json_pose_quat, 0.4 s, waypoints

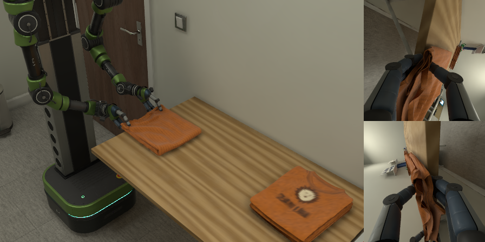R 377 70 792, 96 6 -27, -27 -2 -96, 3, tips 0 -12 146, 12 8 147, -12 8 147. L 379 279 796, 81 22 -54, 52 15 84, 6, tips 0 8 146, 12 -11 149, -12 -19 144. Base. Camera 1899 -969 2109, -60 56 -58, 68 73 0
{"right": {"position": [0.377, 0.070, 0.792], "rotation": [0.442, -0.581, 0.544, -0.415], "gripper": 0.003, "thumb": [0.000, -0.012, 0.146], "index": [0.012, 0.008, 0.147], "middle": [-0.012, 0.008, 0.147]}, "left": {"position": [0.379, 0.279, 0.796], "rotation": [0.292, 0.532, 0.698, 0.379], "gripper": 0.006, "thumb": [0.000, 0.008, 0.146], "index": [0.012, -0.011, 0.149], "middle": [-0.012, -0.019, 0.144]}, "base": [0.000, 0.000, 0.000]}

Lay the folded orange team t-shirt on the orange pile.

{"right": {"position": [0.382, 0.071, 0.823], "rotation": [0.412, -0.606, 0.561, -0.386], "gripper": 0.000, "thumb": [0.000, 0.010, 0.135], "index": [0.012, -0.011, 0.139], "middle": [-0.012, -0.008, 0.139]}, "left": {"position": [0.385, 0.280, 0.830], "rotation": [0.291, 0.535, 0.698, 0.377], "gripper": 0.000, "thumb": [0.000, -0.014, 0.134], "index": [0.012, 0.013, 0.139], "middle": [-0.012, -0.017, 0.143]}}
